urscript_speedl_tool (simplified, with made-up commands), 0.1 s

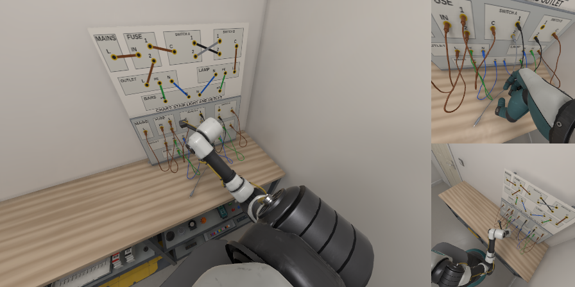R -84 502 481, -34 93 -11, 15 17 97, 11, tips 17 28 106, 17 66 108, 7 43 74, -10 40 66, -21 39 60. Base. Head -44 43. Camera 750, 0 68 73, 100 0 0

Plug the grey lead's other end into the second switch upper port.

speedl(in_tool([0.004, -0.079, 0.182, 0.54, -0.18, -0.94]), a=5)
rq_move(225)
set_thumb([0.000, 0.000, 0.000])
set_index([0.000, 0.000, 0.000])
set_middle([0.000, 0.000, 0.000])
set_ring([0.000, 0.000, 0.000])
set_little([0.000, 0.000, 0.000])
set_base([0.000, 0.000, 0.00])
set_head([0.00, 0.00])
